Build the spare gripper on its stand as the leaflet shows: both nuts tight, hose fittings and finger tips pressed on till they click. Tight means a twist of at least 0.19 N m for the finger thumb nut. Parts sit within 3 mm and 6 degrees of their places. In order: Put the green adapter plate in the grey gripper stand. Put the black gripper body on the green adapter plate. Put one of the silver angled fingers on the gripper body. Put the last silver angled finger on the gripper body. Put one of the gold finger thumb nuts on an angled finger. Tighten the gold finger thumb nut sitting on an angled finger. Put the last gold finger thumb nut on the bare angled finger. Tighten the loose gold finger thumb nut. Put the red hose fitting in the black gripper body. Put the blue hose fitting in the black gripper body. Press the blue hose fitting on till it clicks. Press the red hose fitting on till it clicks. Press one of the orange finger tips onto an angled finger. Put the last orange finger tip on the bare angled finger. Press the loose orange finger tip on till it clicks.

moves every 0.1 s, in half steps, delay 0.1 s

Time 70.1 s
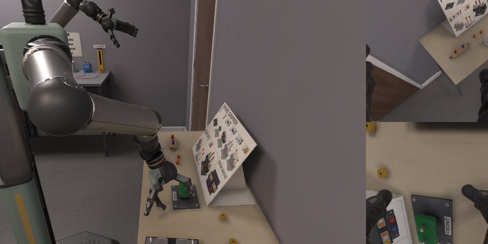C524 R500640407541591491409540486086t500447645i523603629m500551647r477602629e447537350 L428530592580556479453538421126t500576645i523426647m500426647r477426647e312536609

R496500444471432513500
R492504441472430515500
R495504442475430513500
R493506443478430514500e452500484
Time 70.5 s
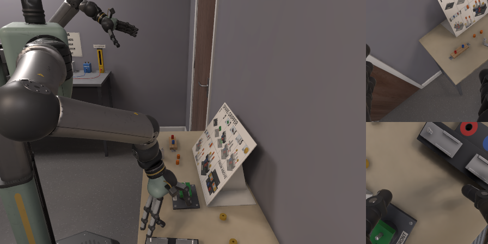C524 R498640394536593490427522436086t500447645i523603629m500551647r477602629e436537345 L428530592580556479453538421126t500576645i523426647m500426647r477426647e312535609

R493508443478430514500e462498488
R494512445480428513500e470494490
R495518451486436512500e479494495
R496526462491450509500
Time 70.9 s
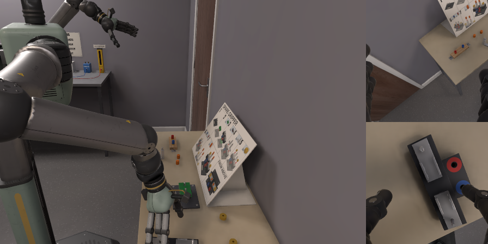C524 R497642382530595493469503405086t500447645i523603629m500551647r477602629e427536343 L428530592580556479453538421126t500576645i523426647m500426647r477426647e312536609

R496522475494468505500
R496510488496486502500
hold
R497498499
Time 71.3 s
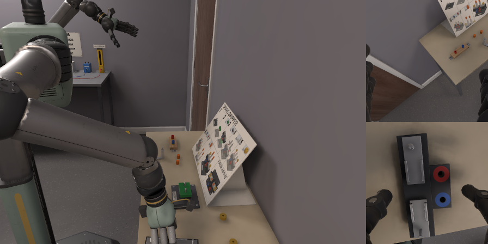C524 R497647376527596497495498400086t500447645i523603629m500551647r477602629e426535343 L429530592580556479453538421126t500576645i523426647m500426647r477426647e312535609

hold
R496508500
R493524499
R493536499
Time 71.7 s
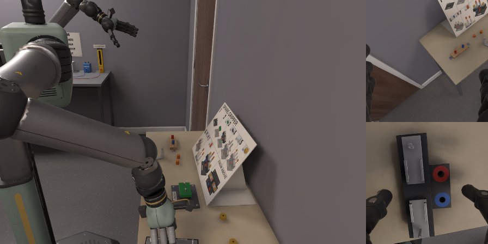C524 R496647376527596496495498400086t500447645i523603629m500551647r477602629e426535343 L428530592580556479453538421126t500576645i523426647m500426647r477426647e312535609

R496540497
R497536499t500503500m500496500e534494509
R498526501t500507500m500493500e530494510
R496516500t500510500m500490500e519494506
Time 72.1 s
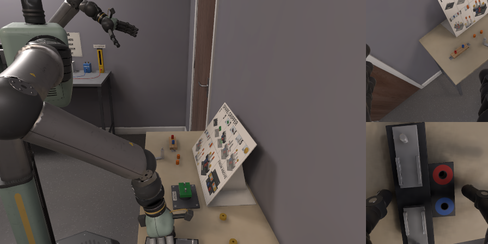C524 R496656376527596496495498400085t500447645i523603629m500550647r477602629e432535344 L428530592580556479453538421126t500576645i523426647m500426647r477426647e312535609

Rt500510500m500489500e506498504
R497500499t500508500m500495500
Rt500501500m500490499r500500501
Rt500517498i500497503m500466492r500498502
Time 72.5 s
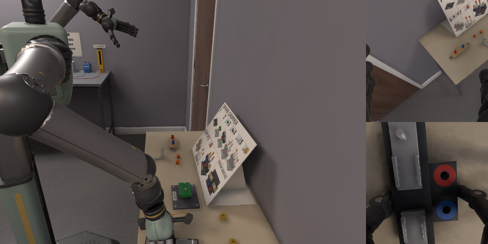C524 R496658376527596496495498400070t500455645i523603629m500542647r477602629e435534345 L428530592580556479453538421126t500576645i523426647m500426647r477426647e312535609

Rt500533492i500494505m500447479r500494505
Rt500539489i500493506m500443473r500494505
Rt500541488i500494505m500441471r500494505
Rt500542487i500494505r500494505
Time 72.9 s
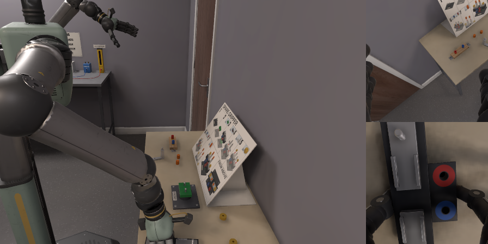C524 R496658376527596496495498400066t500456645i523598633m500539646r477598633e435534345 L428530592580556479453538421126t500576645i523426647m500426647r477426647e312535609

Ri500493505r500493505
Rr500493504
R499482503501506497500t500540488m500441472r500493504
R499454512504518494500i500496502r500493504
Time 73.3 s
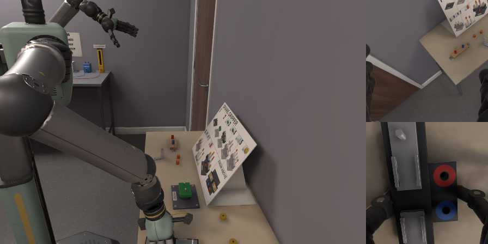C524 R496658376527596496495498400065t500456645i523590639m500540646r477590639e435534345 L428530592580556479453538421126t500576645i523426647m500426647r477426647e312535609

R501432533508536489500i500496502m500442472r500493504
R503424563512550489500i500496502r500493504
R506434587513558491500i500495503r500494503e529514508
R510452598512560494500
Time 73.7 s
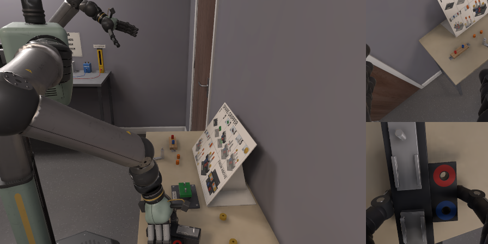C524 R496647383532595494470504405065t500456645i523586641m500540646r477582643e430533344 L428530591580556479453539421126t500576645i523426647m500426647r477426647e312535609

R514466601512558496500
R514474601510558502500
R512480602509560504500
R512484606505562509500
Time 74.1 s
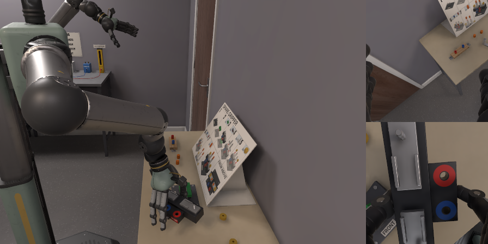C524 R499639404530594488432512427065t500456645i523582644m500540646r477578645e451536352 L429530592580556479453538421126t500576645i523426647m500426647r477426647e312535609

R512490611502564513500e640500637
R513500613497566517500e627486655
R514508603496562518500e602476655
R510518576494546514500e567480627
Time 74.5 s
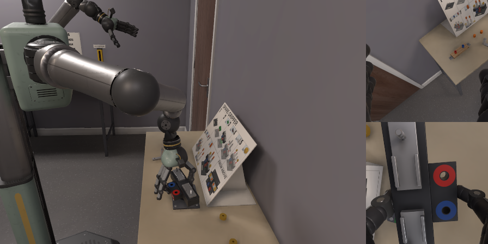C524 R502638427514597478406506467065t500456645i523582644m500540646r477578645e480536380 L429530592580556479453539421126t500576645i523426647m500426647r477426647e312535609

R505522545494530510500e539492590
R500512518e519498546
hold
hold
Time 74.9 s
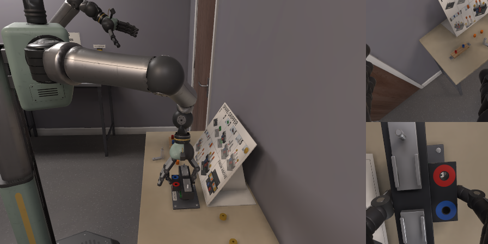C524 R504643439500596472400497491065t500456645i523582644m500540646r477578645e489534400 L429530592580556479453538421126t500576645i523426647m500426647r477426647e311536609

hold
R499496503499500498500
Re504492516
R498496501499500498500e506488515 Le501498502
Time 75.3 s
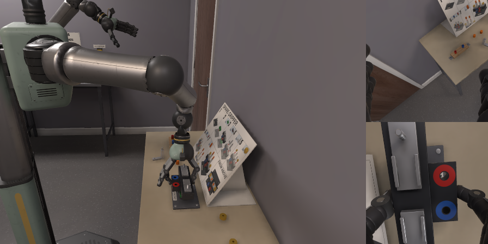C524 R503643439500596472400498491065t500456645i523582644m500540646r477578645e489534400 L428530592580556479453539421126t500576645i523426647m500426647r477426647e311536609

R497498499499500498500e505484513
R496500497
R497504499
R497508499
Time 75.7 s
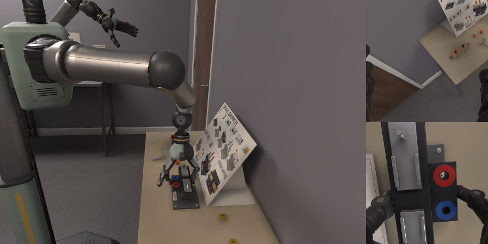C524 R504643439501596471400498491065t500456645i523582644m500540646r477578645e490532402 L428530592580556479453538421126t500576645i523426647m500426647r477426647e311535609

R499510498
R499512498
R497512499
hold
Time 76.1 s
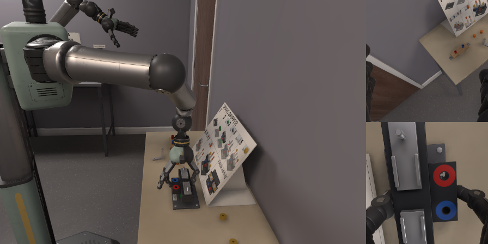C524 R503647439501596471400498491065t500456645i523582644m500540646r477578645e490533403 L428530592580556479453538421126t500576645i523426647m500426647r477426647e311535609

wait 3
R499498498t500521497m500467492
Rt500499500m500499500
Rm500500501
Rm500501500
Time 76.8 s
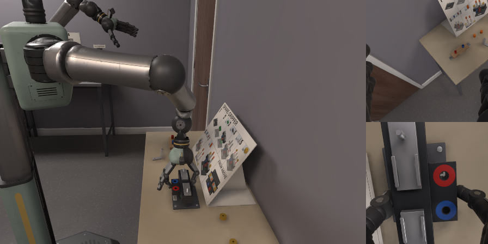C524 R503648439501596471400498491069t500455645i523582644m500541646r477578645e490534403 L428530592580556479453538421126t500576645i523426647m500426647r477426647e311535609

Rt500501500
Rt500499500
Rt500495500i500501499m500503500r500502499
Rt500492500i500511493m500508500r500513493
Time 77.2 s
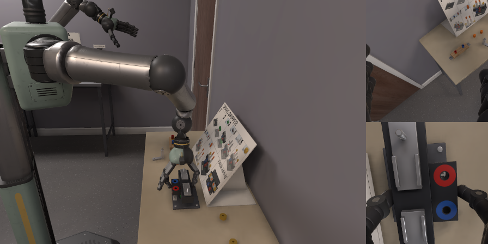C524 R503648439501596471400498491071t500454645i523582644m500543646r477578645e490534403 L428530592580556479453538421126t500576645i523426647m500426647r477426647e311535609

Ri500516490r500514492
Rt500498500m500504500r500516490
Ri500510492r500512491
Ri500506494r500509493
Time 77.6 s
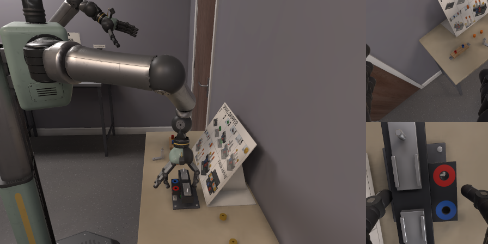C524 R503648439501596471400498491084t500448645i523596635m500550647r477595635e490534403 L428530592580556479453538421126t500576645i523426647m500426647r477426647e311535609

Ri500505496
R497486499t500499500m500497500r500505496
R497466499503502496500t500503500i500502499m500493500
R495454507511508490500t500506500m500490500
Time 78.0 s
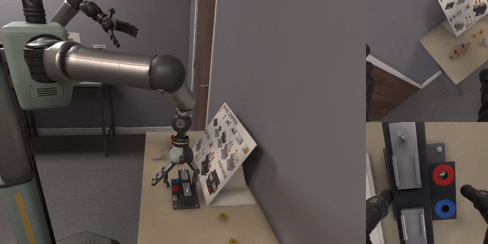C524 R503646439501596472400499491082t500448645i523603629m500548647r477601631e490534403 L428530592580556479453538421126t500576645i523426647m500426647r477426647e311535609

R488456520521516480500t500510500m500489500
R482464536529522474500t500510500m500489500
R478474545534526474500t500508500m500488500
R476482555535528475500t500507500m500488500
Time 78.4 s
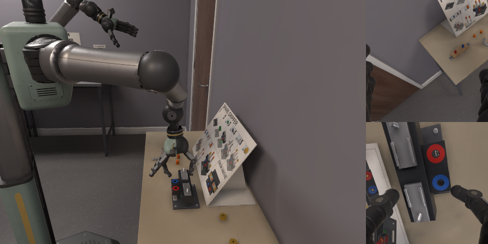C524 R501637446514598487401515506061t500457645i523603629m500536647r477603629e487530393 L428530592580556479453538421126t500576645i523426647m500426647r477426647e311535609

R476488557534528478500t500508500m500489500e492506484
R476490562535530480500t500510500m500495500e495506496
R474490563536530482500t500511500m500496500e501512502
R471492566536532486500t500502500
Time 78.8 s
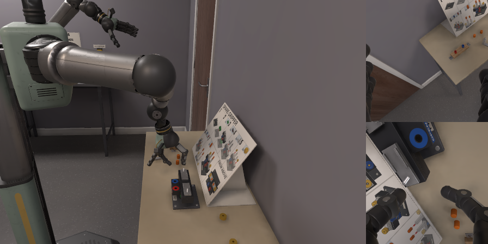C524 R497634459530595507409526533041t500466645i523603629m500525647r477603629e485532389 L428530592580556479453538421126t500576645i523426647m500426647r477426647e311535609

R471496571536532491500t500509498i500498502m500483495r500498502
R470496578535534493500t500502500i500500499m500499500r500500499
R470500581532536497500t500505500m500503501
R468504586530538502500e529524591
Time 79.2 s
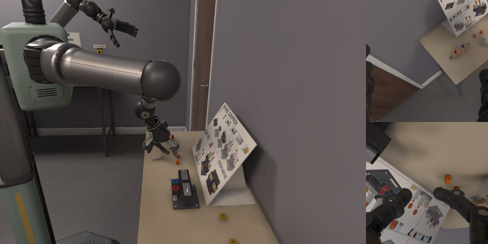C524 R491634476540589522423520561027t500472645i523601630m500517645r477601630e488536395 L428530592580556479453539421126t500576645i523426647m500426647r477426647e311536609

R468506591529540508500t500503500i500502498r500502498e526520608
R468512591524542512500i500502498r500502498e518524619
R466516592519544515500m500501500e511530627
R470524578513538516500e500528610
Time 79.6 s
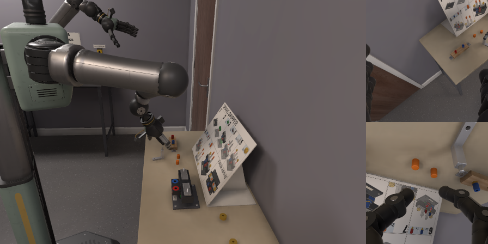C524 R484636496542587526445502583030t500475645i523598633m500522647r477598633e493541418 L428530592580556479453538421126t500576645i523426647m500426647r477426647e312536609

R479530556507528514500i500502498r500502498
R490526528505516509500
R495512507i500505495
Rr500503498
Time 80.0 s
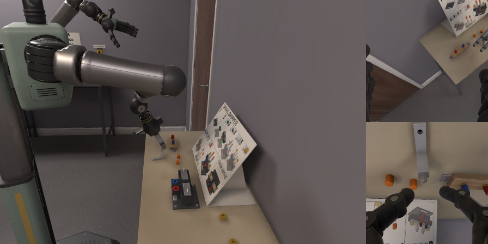C524 R480642507539589523461494592030t500475645i523597634m500523647r477597634e493547435 L428530592580556479453538421126t500576645i523426647m500426647r477426647e311536609

R499498498
Rr500504497
R499508498500502500500r500504496
R501522497498504501500
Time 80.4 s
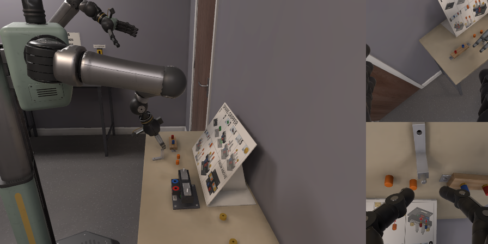C524 R480642507539589523461493592030t500475645i523598633m500523647r477600632e492547436 L428530592580556479453538421126t500576645i523426647m500426647r477426647e311536609

R500534496498504501500r500503497
R500536496
R500532496t500503500m500496500
R501524497t500505500m500495500
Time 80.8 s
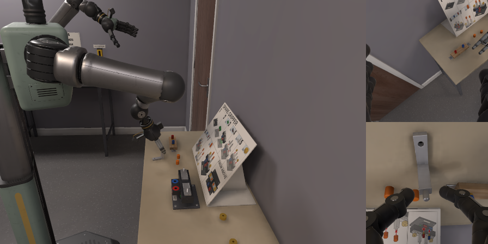C524 R480650507539590521463494593030t500475645i523598633m500523647r477599632e492551436 L428530592580556479453538421126t500576645i523426647m500426647r477426647e311536609

R499514498m500495500r500503497
Rt500505500m500495500
R498500496t500505500m500495500
Rt500505500m500495500
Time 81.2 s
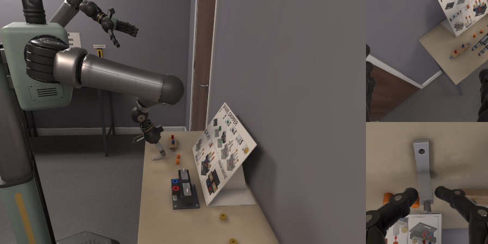C524 R480652507539590521463494593018t500481645i523598633m500517647r477599633e491554436 L428530592580556479453538421126t500576645i523426647m500426647r477426647e311536609

Rt500505500m500495500
Rt500501500m500498499
Rt500513494i500503497m500478489r500502498
Rt500526486i500501500m500461474r500499500
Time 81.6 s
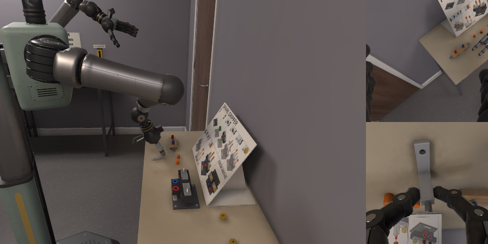C524 R480652507539590521463494593013t500483645i523598633m500514647r477599633e491554436 L428530592580556479453538421126t500576645i523426647m500426647r477426647e311536609

Rt500535477i500497502m500452461r500497503
Ri500495504r500496503
Ri500494505r500496503
R500482496499496498500t500533479i500493505r500496503
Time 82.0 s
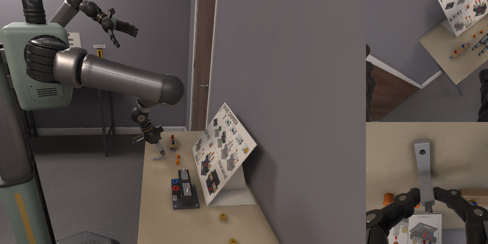C524 R480652507539590521463494593008t500486643i523595636m500512645r477593637e491554436 L428530592580556479453538421126t500576645i523426647m500426647r477426647e311536609

R501456493494488496500i500496503m500452461r500495503e508464507
R506434477488478495500i500497502r500497502
R515422454485470492500
R522426433483462493500r500497502
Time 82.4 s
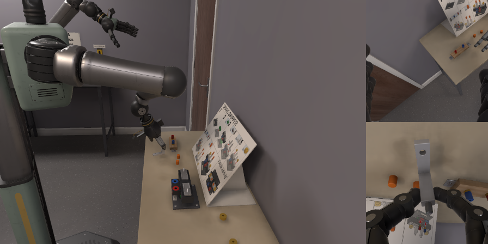C524 R482642504539590521452501588008t500486643i523589640m500512645r477589640e493547435 L428530592580556479453538421126t500576645i523426647m500426647r477426647e311536609

R528438418482460496500
R531450412486460498500i500499501r500498501
R534458408488458499500e472464353
R534464404490456503500
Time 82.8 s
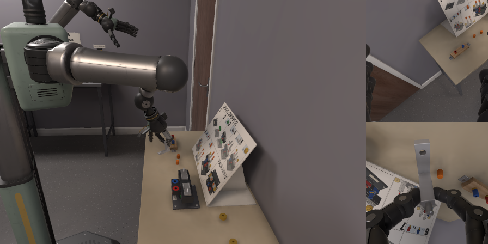C524 R488629487535591522428511569008t500486643i523588640m500512645r477586642e493536413 L428530592580556479452538421126t500576645i523426647m500426647r477426647e311536609

R536470403492456506500i500501500r500498501
R536476403496456506500
R537482400499454507500
R538488399503452510500i500499501r500497501
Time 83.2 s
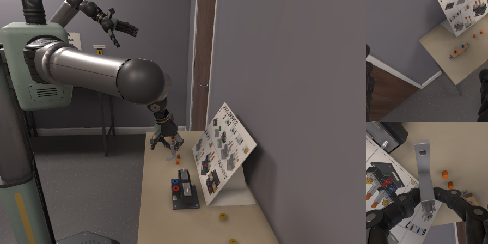C524 R496624466523593528409510541008t500486643i523588641m500512645r477585642e479532379 L428530592580556479453538421126t500576645i523426647m500426647r477426647e311536609

R541492400505452511500i500497502
R539500401508452512500
R538508399512452514500i500501499r500496502
R532518414514458513500i500501499r500496502
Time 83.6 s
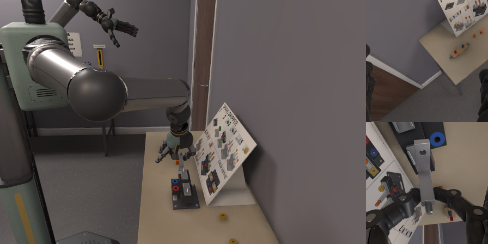C524 R504623444503593537400500507008t500486643i523586642m500512645r477582643e462534360 L428530592580556479453538421126t500576645i523426647m500426647r477426647e311535609

R524526438512470510500i500500499
R512524467507482505500i500497501
R502512486i500496502
Ri500494503
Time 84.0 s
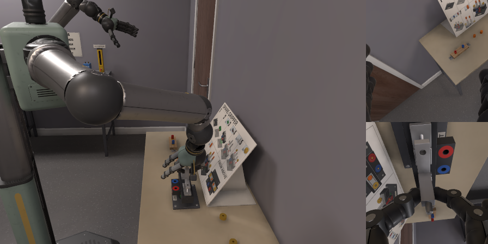C524 R508628433488589544401493487008t500486643i523584642m500512645r477578645e461535359 L429530592580556479453538421126t500576645i523426647m500426647r477426647e311535609

hold
R498498501
R500500500498500501500i500497501
R500502504494498505500
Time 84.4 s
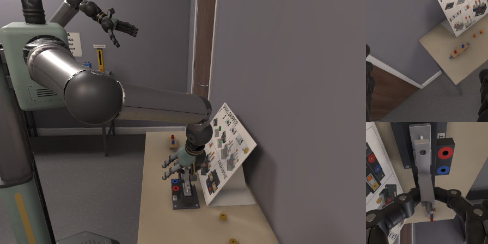C524 R508628433489589544401494487008t500486643i523579644m500512645r477578645e461535359 L428530592580556479453539421126t500576645i523426647m500426647r477426647e311535609

R498504505494498505500
R499504503
R497504499
R496504497
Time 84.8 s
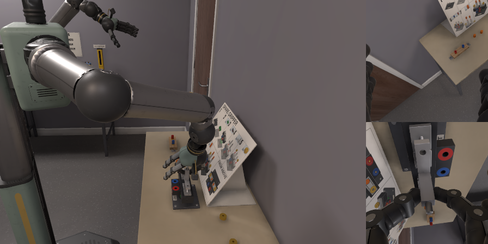C524 R509629433486590541401490486008t500486643i523577645m500512645r477578645e464535362 L429530592580556479452538421126t500576645i523426647m500426647r477426647e311535609

R496504497
R497504499
R500506500
R499510498
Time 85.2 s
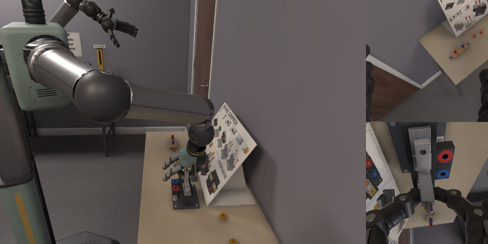C524 R508630433486590541401490486008t500486643i523577645m500512645r477578645e464535362 L428530592580556479453539421126t500576645i523426647m500426647r477426647e311535609

R497510499
R497506499
R497504499
R497506499
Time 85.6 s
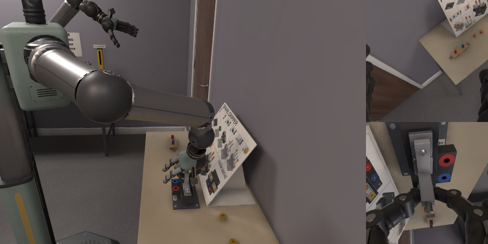C524 R508632433486590541401490486008t500486643i523577645m500512645r477578645e464535362 L428530592580556479453538421126t500576645i523426647m500426647r477426647e311535609

hold
hold
R500500500
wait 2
Rt500518492m500471485
R497498499t500501500m500499500
Rt500499500m500500501
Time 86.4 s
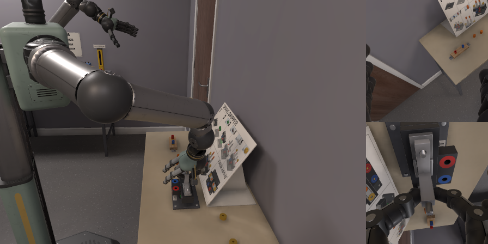C524 R508633433486590541401490486009t500486643i523577645m500513646r477578645e464536362 L428530592580556479453538421126t500576645i523426647m500426647r477426647e311535609

Rm500500499
Rt500500499m500499499
Rt500499499m500500499
Rt500495500i500502499m500503500r500502499
Rt500493501i500512494m500506500r500513493
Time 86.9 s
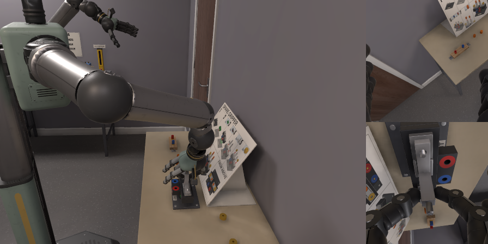C524 R508633433486590541401490486014t500484643i523577645m500515646r477578645e464536362 L428530592580556479453538421126t500576645i523426647m500426647r477426647e311535609

Rt500493501i500517491r500518489
Rt500497501i500516490r500517488
R499494498i500513491r500512491
R499476498i500509493r500508494
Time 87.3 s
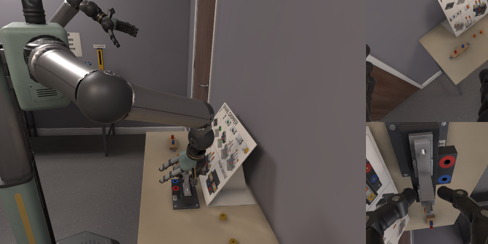C524 R508633433486590541401490486026t500477644i523593637m500521646r477594636e464536362 L428530592580556479453538421126t500576645i523426647m500426647r477426647e311535609

R499456498497502499500t500498500i500506495m500502500
R504448491490510494500r500502498
R512450480481522489500
R521460467477532485500i500502498
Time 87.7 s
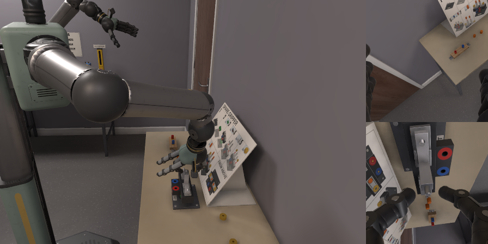C524 R509626432489592538401492490028t500476644i523601631m500522646r477602630e462534360 L428530592580556479453538421126t500576645i523426647m500426647r477426647e311535609

R530472453475538481500
R537484445474540480500
R541490441477542478500
R545494439481544476500
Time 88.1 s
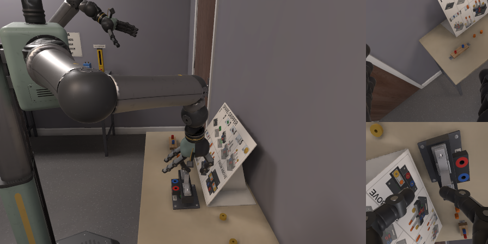C524 R516620422509597521402506517030t500475644i523601631m500523646r477602629e458533357 L428530592580556479453538421126t500576645i523426647m500426647r477426647e311535609

R546496436485546476500
R545500434490546476500
R548504431494546476500
R550506427501548475500
